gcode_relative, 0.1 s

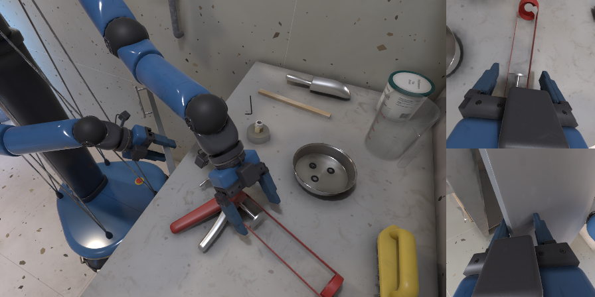R 452 27 842, 53 55 -65, -45 -47 -76, 52. L 791 -112 969, 60 -23 -76, -36 -93 0, 88. Camera 841 -366 1460, -29 58 -76, 90 44 -1

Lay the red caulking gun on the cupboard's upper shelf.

T1 G91 G1 X0.0 Y0.0 Z0.0 A0.0 B0.0 C0.0 S49.3
T2 G91 G1 X0.1 Y-0.2 Z-9.4
